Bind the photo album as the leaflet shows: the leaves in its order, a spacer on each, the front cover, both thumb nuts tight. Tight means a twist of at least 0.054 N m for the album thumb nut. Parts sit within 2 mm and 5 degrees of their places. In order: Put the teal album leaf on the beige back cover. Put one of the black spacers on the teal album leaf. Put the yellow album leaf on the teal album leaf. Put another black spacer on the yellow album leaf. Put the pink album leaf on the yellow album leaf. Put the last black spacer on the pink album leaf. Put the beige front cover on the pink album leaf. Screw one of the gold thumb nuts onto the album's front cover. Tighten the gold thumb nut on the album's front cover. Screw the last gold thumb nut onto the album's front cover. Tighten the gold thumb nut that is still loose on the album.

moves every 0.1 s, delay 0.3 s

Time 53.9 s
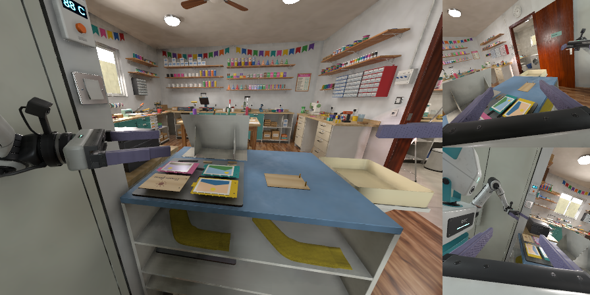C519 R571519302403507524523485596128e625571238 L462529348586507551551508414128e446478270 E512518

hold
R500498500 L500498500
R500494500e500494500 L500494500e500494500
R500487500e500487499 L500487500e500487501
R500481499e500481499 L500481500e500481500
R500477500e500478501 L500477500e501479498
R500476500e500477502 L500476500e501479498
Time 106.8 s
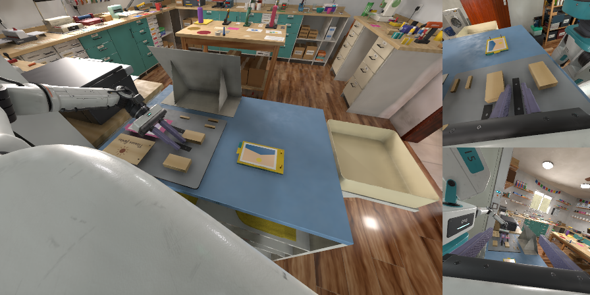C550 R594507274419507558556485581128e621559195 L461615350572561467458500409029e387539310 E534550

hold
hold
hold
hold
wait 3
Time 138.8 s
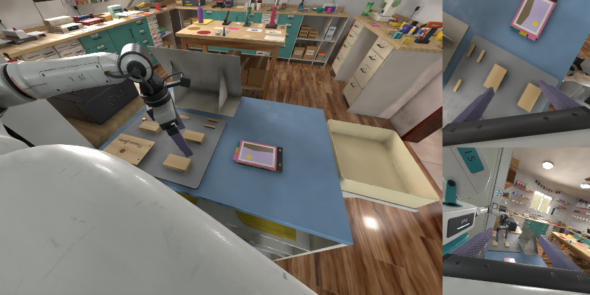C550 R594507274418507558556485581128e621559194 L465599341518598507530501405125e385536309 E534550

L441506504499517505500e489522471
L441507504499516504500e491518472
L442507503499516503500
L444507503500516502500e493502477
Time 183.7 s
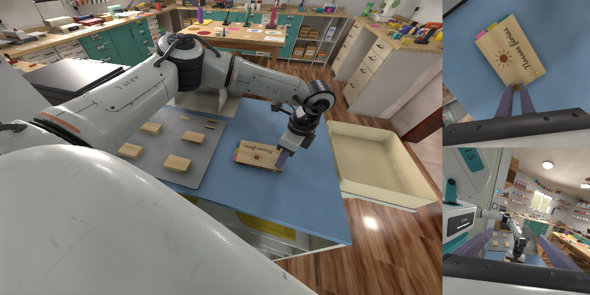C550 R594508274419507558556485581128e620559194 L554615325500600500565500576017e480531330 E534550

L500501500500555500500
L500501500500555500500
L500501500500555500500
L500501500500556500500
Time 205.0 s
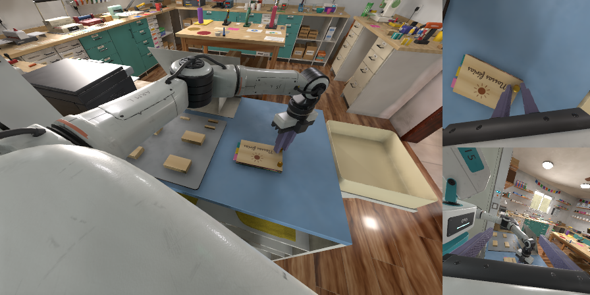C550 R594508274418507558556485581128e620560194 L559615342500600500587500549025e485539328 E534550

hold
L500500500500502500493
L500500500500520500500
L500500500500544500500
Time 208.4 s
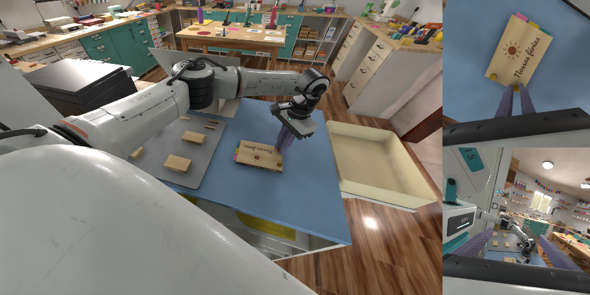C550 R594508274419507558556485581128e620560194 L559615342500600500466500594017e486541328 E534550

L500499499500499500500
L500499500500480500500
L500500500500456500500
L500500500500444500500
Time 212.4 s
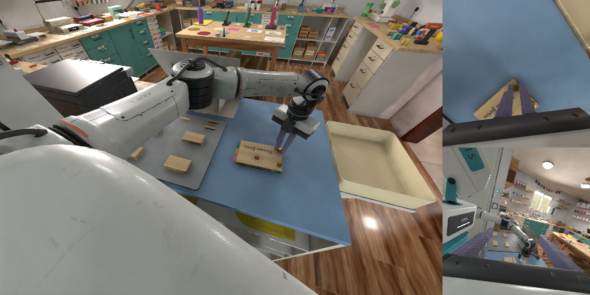C550 R594509274418507558556485581128e620560193 L559616342500600500546500411017e485541328 E534550

L500500500500559500500
L500500500500559500500
L500500500500559500500
L500500500500560500500
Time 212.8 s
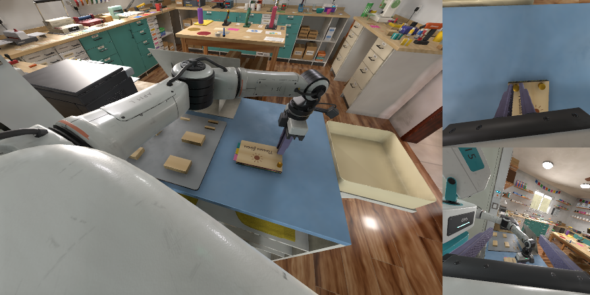C550 R594509274418507558556485581128e620560193 L559616342500600500460500408017e485541328 E534550

L499500500500560500500
L499500500500559500500
L500500500500559500500
L500500500500559500500
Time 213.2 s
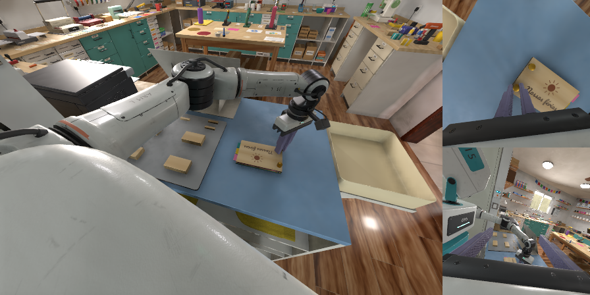C550 R594509274418507558556485581128e620560193 L559616342500600500403500475017e485541328 E534550

L500500500500559500500
L500500500500559500500
L500500500500558500500
L500500500500539500500
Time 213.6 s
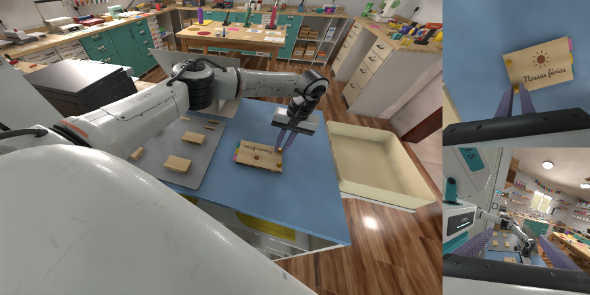C550 R594509274418507558556485581128e620560193 L559616342500600500414500550017e485541328 E534550

L500500500500515500500
L499500500500503500500
hold
hold
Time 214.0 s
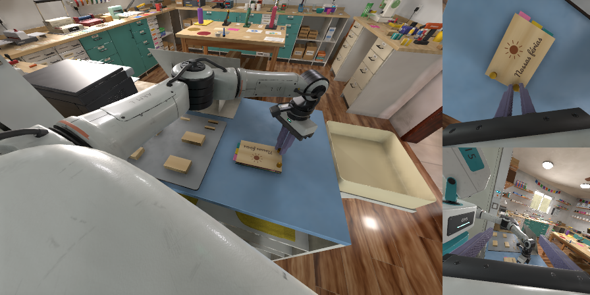C550 R594509274419507558556485581128e620560193 L559616342500600500465500594017e485541328 E534550

L500500500500500500514
L500500500500500500508
hold
hold
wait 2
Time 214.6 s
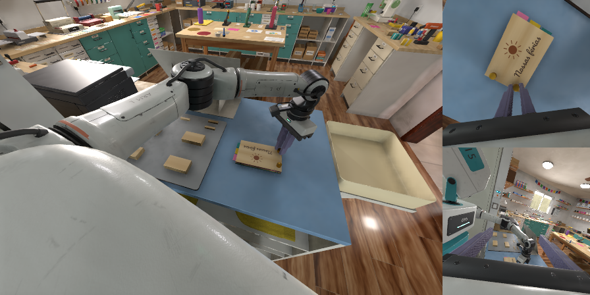C550 R594509274418507558556485581128e620560193 L559616342500600500466500594024e485541328 E534550

L500500500500498500500
L500500500500480500500
L500500500500456500500
L500500500500444500500
L500500500500441500500
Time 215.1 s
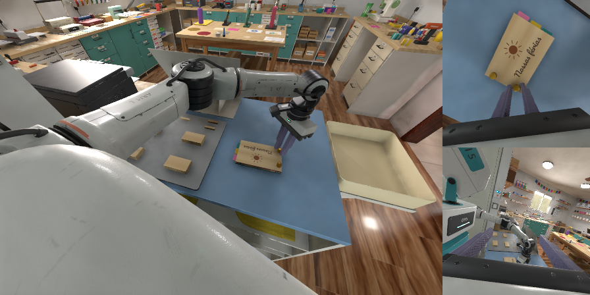C550 R594509274418507558556485581128e620560193 L559616342500600500461500592025e485541328 E534550

L500500500500441500500
L500500500500441500500
L500500500500441500500
L500500500500441500500
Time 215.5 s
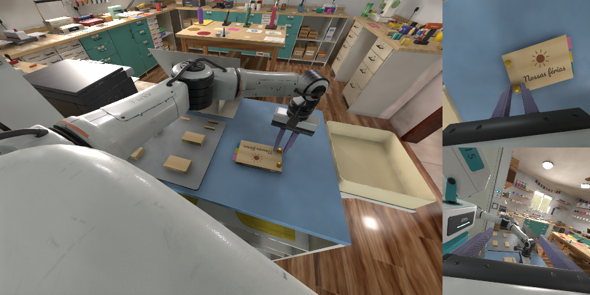C550 R594509274418507558556485581128e620560193 L559616342500600500402500522025e485541328 E534550

L500500500500441499500
L500500500500441499500
L500500500500440500500
L500500500500440500500
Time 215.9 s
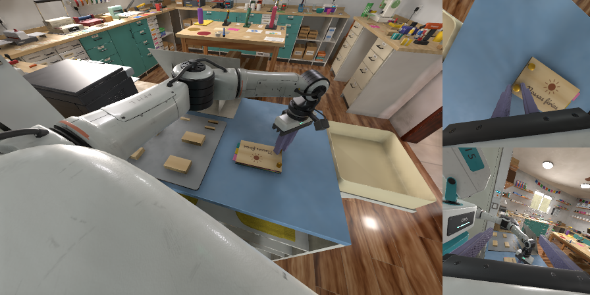C550 R594509274419507558556485581128e620560193 L559616342500600500422500438025e485542328 E534550

L500500500500441500500
L500500500500441500500
L500500500500441500500
L501500500500441500500
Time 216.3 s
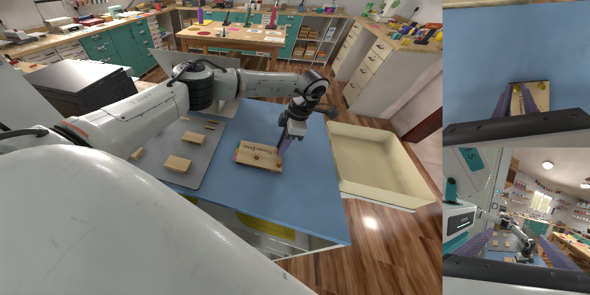C550 R594509274418507558556485581128e620560194 L559616342500600500500500400025e485542328 E534550

L500500500500441500500
L500500500500441500500
L500500500500441500500
L500500500501440500500
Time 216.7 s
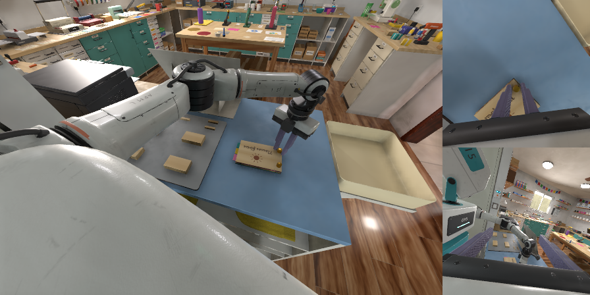C550 R594509274419507558556485581128e620560193 L559616342500600500578500438025e485542328 E534550

L500500500501440500500
L500499500500443500485
L500500500500461500500
L500500500500484500500
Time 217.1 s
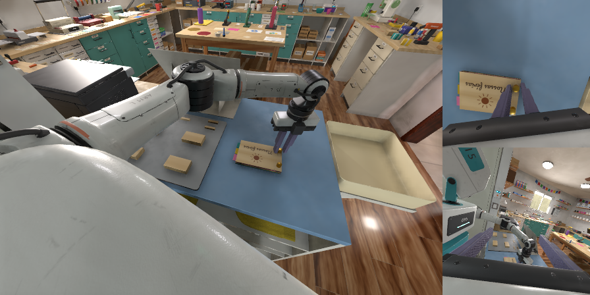C550 R594509274418507558556485581128e620560193 L559616342500600500599500512025e485542328 E534550

hold
hold
hold
L500500500500502500492
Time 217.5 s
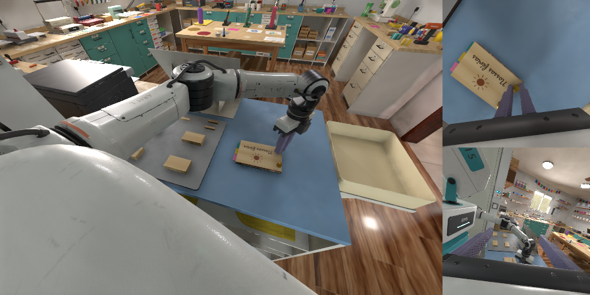C550 R594509274418507558556485581128e620560193 L559616342500600500583500555017e485542328 E534550

L500500500500520500500
L500500500500544500500
L500500500500556500500
L500500500500559500500
L500500500500559500500
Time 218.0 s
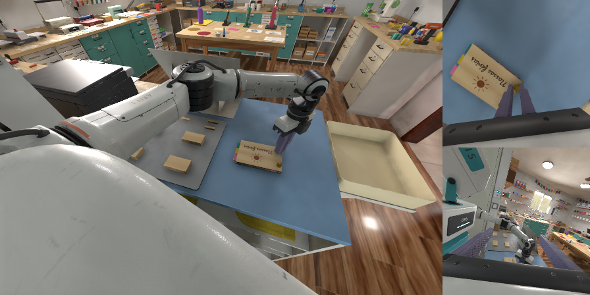C550 R594509274418507558556485581128e620560193 L559616342500600500590500544017e485542328 E534550

L500500500500559500500
L500500500500560500500
L500500500500560500500
L500500500500559500500
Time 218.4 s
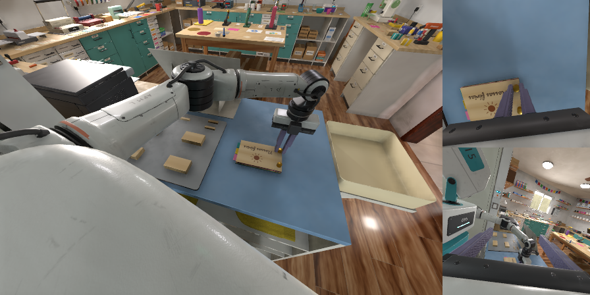C550 R594509274418507558556485581128e620560193 L559616342500600500592500460017e485542328 E534550

L500500500500559500500
L500500500500559500500
L500500500500559500500
L500500500500559500500
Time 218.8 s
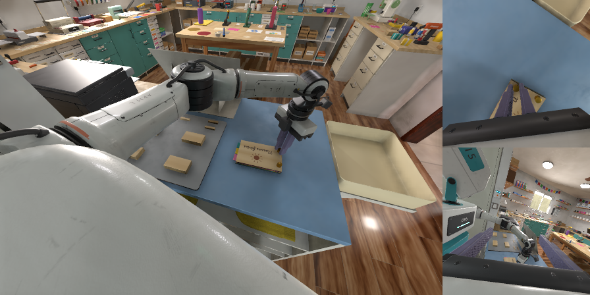C550 R594509274418507558556485581128e620560193 L559616342500600500525500403017e485542328 E534550

L500500500500559500500
L500500500500559500500
L500500500500560500500
L500500501500560500500
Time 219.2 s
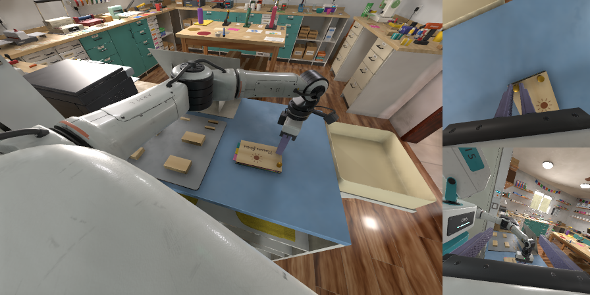C550 R594509274418507558556485581128e620560193 L559616342500600500432500427017e485542328 E534550

L500500501501559500500
L500500500501559500500
L500500500500559500500
L500500500500559500500
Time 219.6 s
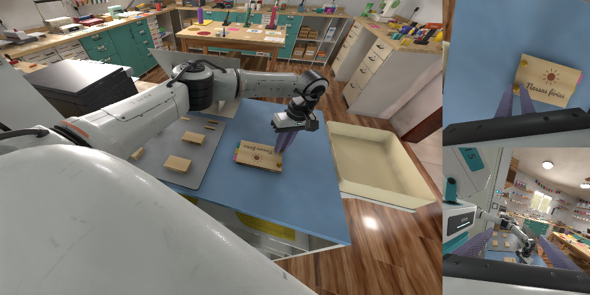C550 R594509274419507558556485581128e620560194 L559616342500600500400500497017e485542328 E534550

L500500500500558500500
L500500500500539500500
L500500500500516500500
hold
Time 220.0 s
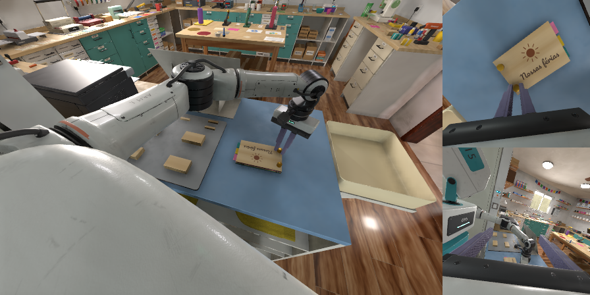C550 R594509274418507558556485581128e620560193 L559616342500600500435500576017e485542328 E534550

hold
L500500500500499500515
L500500500500499500508
hold
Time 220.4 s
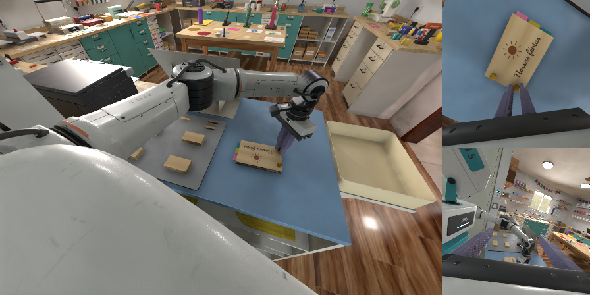C550 R594509274419507558556485581128e620560193 L559616342500600500466500594017e485542328 E534550

hold
hold
hold
L500500500500499500500
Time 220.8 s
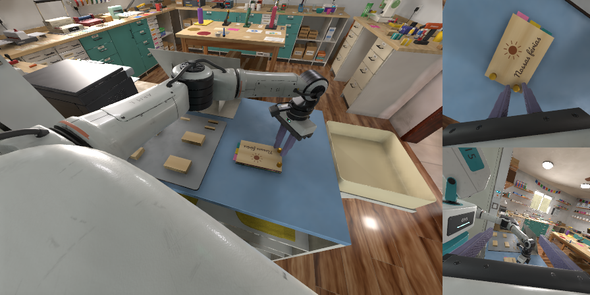C550 R594509274418507558556485581128e620560193 L559616342500600500465500594032e485542328 E534550

L500500500500482500500
L500500500500459500500
L500500500500447500500
L500500500500445500500
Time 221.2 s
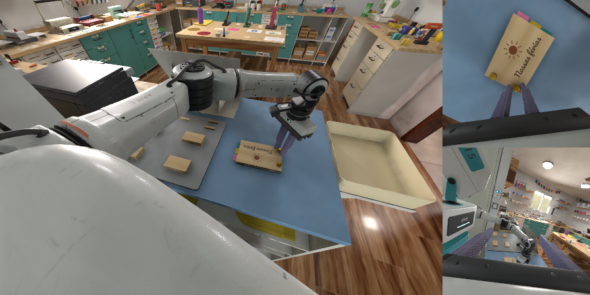C550 R594509274419507558556485581128e620560193 L559616342500600500461500592025e485542328 E534550

L500499500500445500500
L500499499500444500500
L500499500500444500500
L500500500500445500500
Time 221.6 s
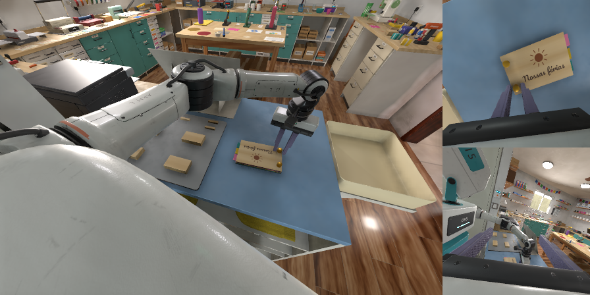C550 R594509274419507558556485581128e620560193 L559616342500600500404500529025e485542328 E534550

L501500500500445500500
L501500500500444499500
L500500500500444499500
L499500500500445500500
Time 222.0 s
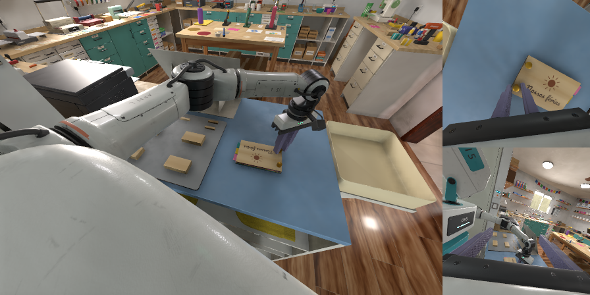C550 R594509274419507558556485581128e620560193 L559616342500600500410500457025e485542328 E534550

L500500500500445500500
L501500500500444500500e500498499
L500500500500444500500
L500500500500445500500
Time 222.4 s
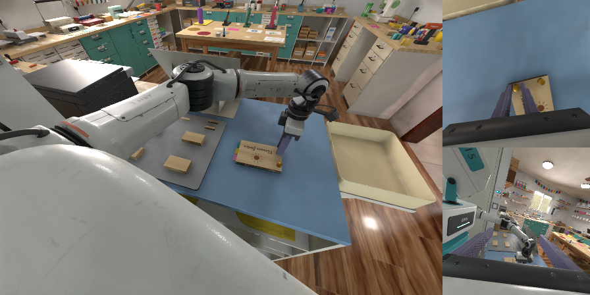C550 R594509274419507558556485581128e620560193 L559616342500600500483500402025e485542328 E534550

L500501500500445500500
L500500500500444500500
L500500500500444500500
L500500500500445500500
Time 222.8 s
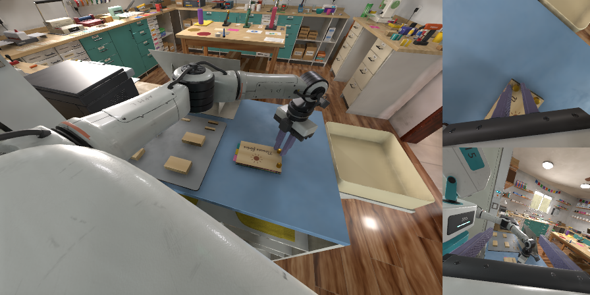C550 R594510274419507558556485581128e620561193 L559617342500600500553500415025e486543328 E534550

L500500500500445500500
L499500500500445500500
L499500500500444500500
L500500500500444500500e500497501
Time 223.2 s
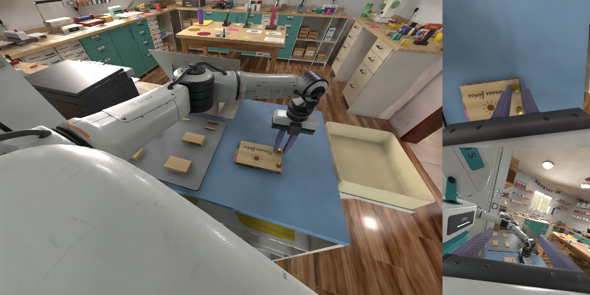C550 R594510274419507558556485581128e620561193 L559617342500600500600500494025e485543328 E534550

L500500500500445500500
L500499500500446501485
L500499500500463500500
L500500499500486500500
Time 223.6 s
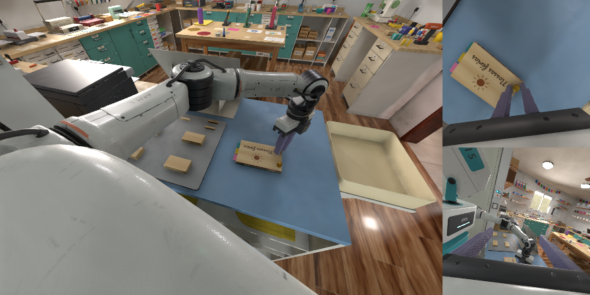C550 R594508274418507558556485581128e620559193 L559615342500600500578500563025e485541328 E534550

hold
hold
L500500500500500500500
hold
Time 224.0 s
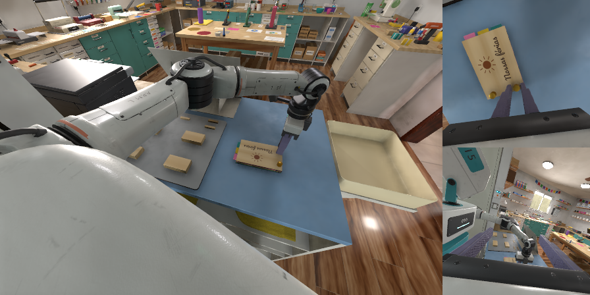C550 R594508274418507558556485581128e620559194 L559615342500600500544500590018e485541328 E534550

L500500500500500500493
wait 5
L500501500500523500500
L500501500500547500500
L500501500500555500500
L500501500500555500500
L500502500500555500500
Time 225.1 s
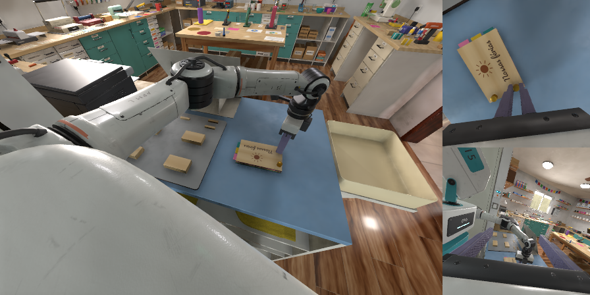C550 R594508274419507558556485581128e620559194 L559615342500600500565500576017e485541328 E534550

L500502500500555500500
L500502500500556500500
L500502500500556500500
L500502500500555500500
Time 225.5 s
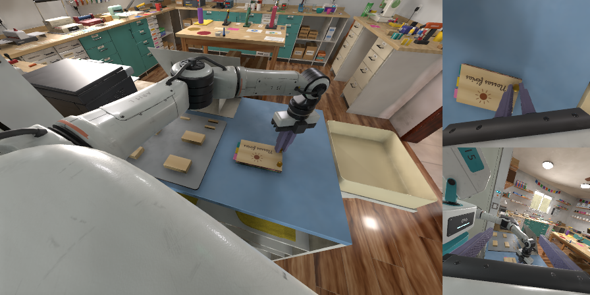C550 R594508274419507558556485581128e620559194 L559615342500600500600500493017e485541328 E534550

L500503500500555500500
L500503500500556500500
L500503500500556500500
L500503500500556500500
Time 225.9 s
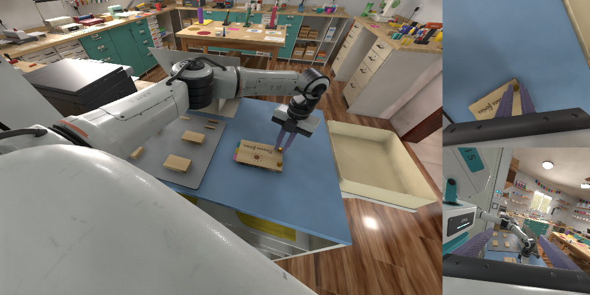C550 R594508274419507558556485581128e620559194 L559615342500600500569500428017e485541328 E534550

L500504500500555500500
L500504500500555500500
L500504500500556500500
L500504500500556500500
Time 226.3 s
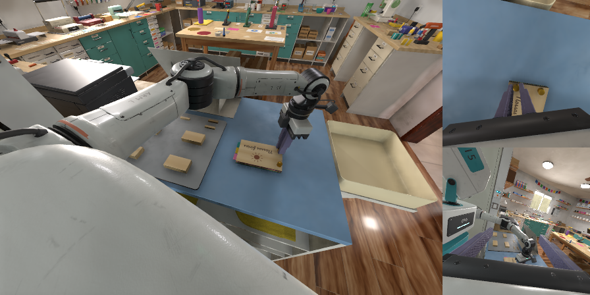C550 R594508274419507558556485581128e620559194 L559615342500600500482500402017e485541328 E534550

L500504500500555500500
L500505500500555500500
L500505500500556501500
L500505500500556501500
